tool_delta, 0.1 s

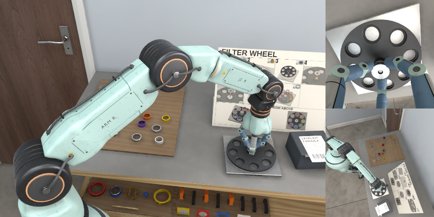R 287 780 750, -1 100 -1, 65 0 -76, 25, tips 0 -20 146, 21 5 146, -14 14 145. Base. Camera 829, -1 63 78, 100 2 0

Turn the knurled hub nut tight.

R500500500500500497485t500527484i461491475m525473476 B500500500
